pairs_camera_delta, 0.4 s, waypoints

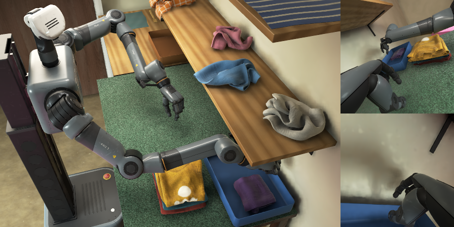R 383 208 1196, 46 54 71, 87 -13 -47, 18, tips 17 22 123, 26 70 125, 6 44 75, -13 41 67. L 15 8 1404, 9 88 46, -72 -26 64, 17, tips 17 -23 123, 26 -70 125, 6 -44 75, -13 -40 67. Base. Camera 1070, -2 -73 -68

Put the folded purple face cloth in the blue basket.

R: position x=-5 y=-2 z=-5 rotation rx=+0.1 ry=+0.3 rz=-0.3 grip=+1 thumb thumb_x=+1 thumb_y=+0 thumb_z=+0 index index_x=+0 index_y=+0 index_z=+0 middle middle_x=+0 middle_y=+0 middle_z=+0 ring ring_x=+0 ring_y=+0 ring_z=+0 | L: position x=-5 y=-2 z=-3 rotation rx=+0.1 ry=+0.3 rz=-0.3 grip=+1 thumb thumb_x=+0 thumb_y=-1 thumb_z=+0 index index_x=+0 index_y=+0 index_z=-1 middle middle_x=+0 middle_y=+0 middle_z=+1 ring ring_x=+0 ring_y=+0 ring_z=+0 | base forward=-2 left=+0 turn_left=+0.0
